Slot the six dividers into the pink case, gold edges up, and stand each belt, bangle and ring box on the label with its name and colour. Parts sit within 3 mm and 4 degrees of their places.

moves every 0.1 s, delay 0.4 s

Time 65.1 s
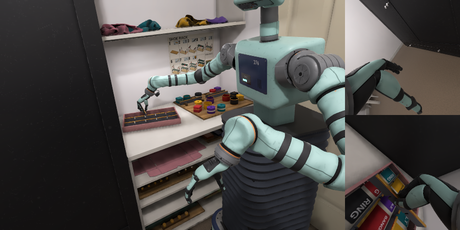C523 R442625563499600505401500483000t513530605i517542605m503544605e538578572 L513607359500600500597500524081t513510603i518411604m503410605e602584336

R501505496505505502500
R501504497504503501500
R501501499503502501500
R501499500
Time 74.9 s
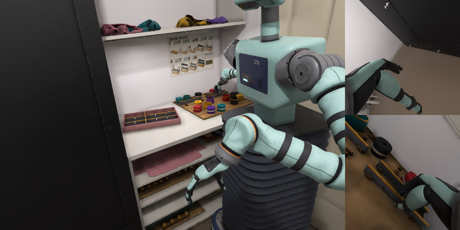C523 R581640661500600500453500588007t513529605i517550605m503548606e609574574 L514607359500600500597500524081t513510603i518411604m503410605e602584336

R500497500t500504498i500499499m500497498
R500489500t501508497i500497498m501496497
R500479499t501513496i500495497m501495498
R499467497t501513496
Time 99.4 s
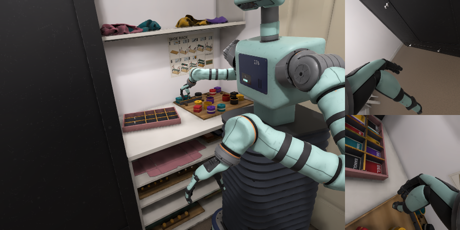C523 R517623606505600507424500564020t512523605i518556606m504556606e605580572 L514607359500600500597500524081t513510603i518411604m503410605e602584336

hold
hold
hold
hold
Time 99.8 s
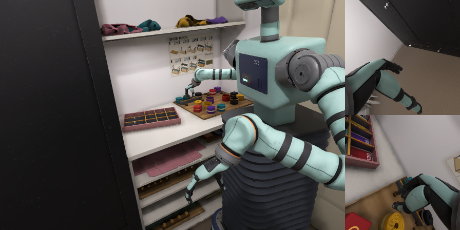C523 R521624611505600506427499568020t512523605i518556606m504556606e608579571 L514607359500600500597500524081t513510603i518411604m503410605e602584336

R500499499
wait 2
B500499501
B502491500
B506477499
B509464499
R496505507 B509460499
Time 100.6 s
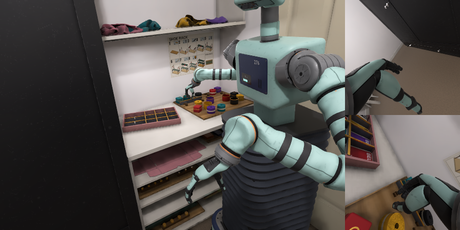C523 R521624610505600506427499568020t512523605i518556606m504556606e607579571 L514607359500600500597500524081t513510603i518411604m503410605e602584336

B508466499
B505480499
hold
hold
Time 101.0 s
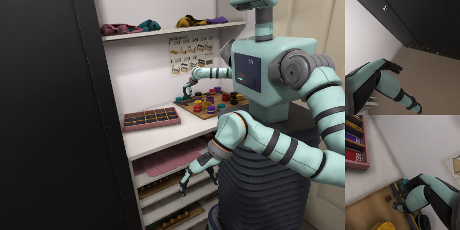C523 R515625623505600506427499568020t512523605i518556606m504556606e601579583 L507607372500600500597500524081t513510603i518411604m503410605e594584348

hold
hold
hold
hold
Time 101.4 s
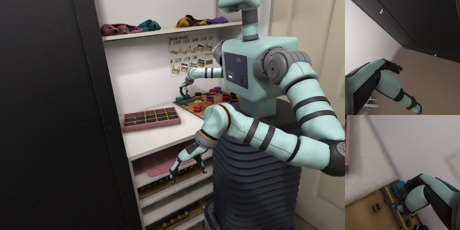C523 R513624627505600506427499568020t512523605i518556606m504556606e599579588 L504607376500600500597500524081t513510603i518411604m503410605e593584353

hold
hold
hold
R506498503500503501500
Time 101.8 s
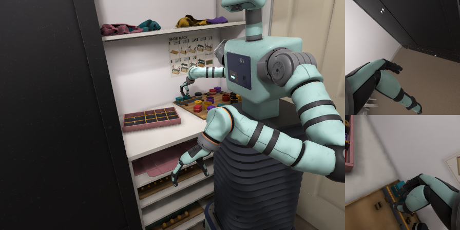C523 R513625628505600506427500568020t512523605i518556606m504556606e599579588 L504607377500600500597500524081t513510603i518411604m503410605e592584353

R511501510499506501500
R519503517498510501500
R527504523498514502500
R533505527498516503500
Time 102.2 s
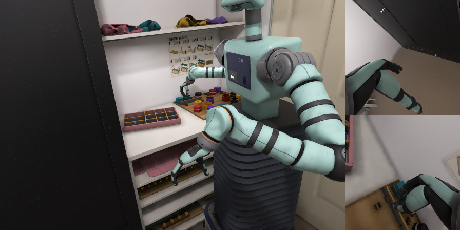C523 R514624628504600506428499570020t512523605i518556606m504556606e599580587 L504607376500600500597500524081t513510603i518411604m503410605e592584353

R534506528498515503500
R528507523499511502500
R519506516500506501500
R509503508
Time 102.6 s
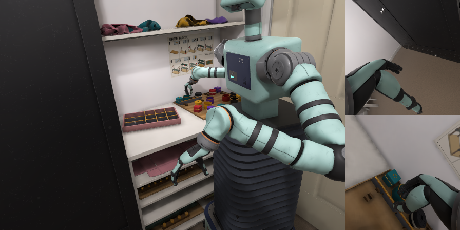C523 R525627638502600502443500582020t512523605i518556606m504556606e603580585 L504607376500600500597500524081t513510603i518411604m503410605e592584353

R503500502500501500500
hold
hold
R499505500
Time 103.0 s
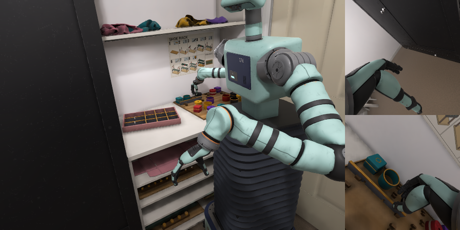C523 R533630646500600500453500588020t512523605i518556606m504556606e605580583 L504607376500600500597500524081t513510603i518411604m503410605e592584353

R499512500
R499515500
R500515500
R500511500
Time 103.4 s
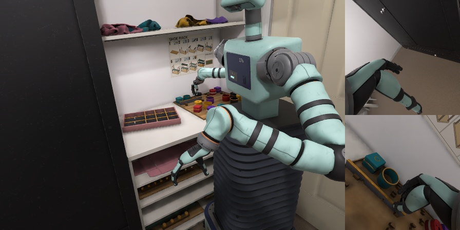C523 R533631646500600500453500588020t512523605i518556606m504556606e605580583 L504607376500600500597500524081t513510603i518411604m503410605e592584353

R500508500
R500504499
hold
hold
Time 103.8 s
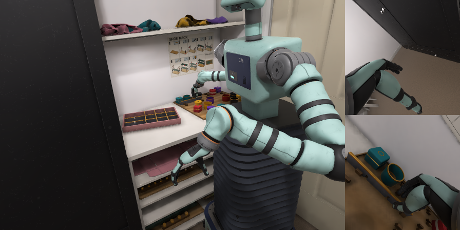C523 R533638646500600500453500588020t512523605i518556606m504556606e603584582 L504607376500600500597500524081t513510603i518411604m503410605e592584353

hold
hold
hold
R501498501
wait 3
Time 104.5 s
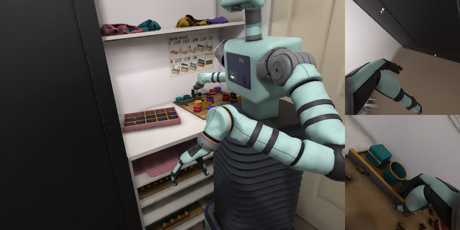C523 R533639646500600500453500588020t512523605i518556606m504556606e603584581 L504607376500600500597500524081t513510603i518411604m503410605e592584353

R500500499t500507500i500494500m500494500
hold
Ri500494500m500494500
R501499500t500506499i500493499m500493499
Rt500506500i500494500m500494500
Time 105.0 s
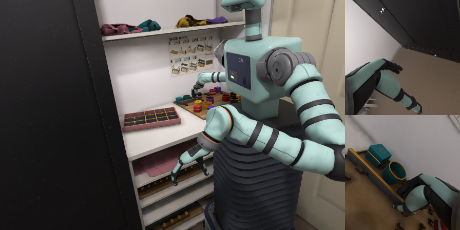C523 R533639646500600500453500588018t512524605i518555606m504555606e603584581 L504607376500600500597500524081t513510603i518411604m503410605e592584353

R500499500i500494500m500494500
Rt501500500i500497500m500498500
R500498499t501505498i499497498m500498498
R500494499t501510496i499495497m500498498
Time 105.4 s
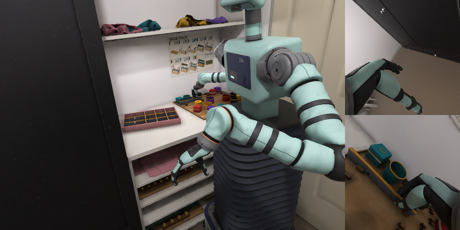C523 R534639646500600500453500588003t512531605i518547606m504547606e603584581 L504607376500600500597500524081t513510603i518411604m503410605e592584353

R500489500t501513495i499494497m500497498
R501483500
R501478500i500492497m500495498
R500472500
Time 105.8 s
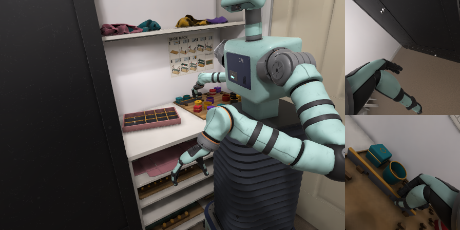C523 R533638646500600500453500588001t513532605i518545605m503546605e603584581 L504607376500600500597500524081t513510603i518411604m503410605e592584353

R500468499
R500473499
R500480500
R500489500
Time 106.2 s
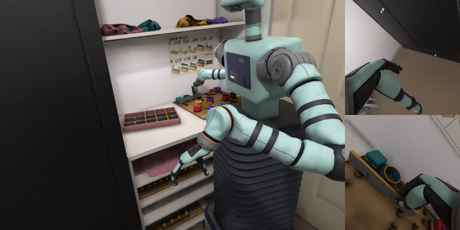C523 R533629646500600500453500588000t513533604i518546605m503546605e605580583 L504607376500600500597500524081t513510603i518411604m503410605e592584353

hold
hold
R493498495500497500500
R484498490500494500500
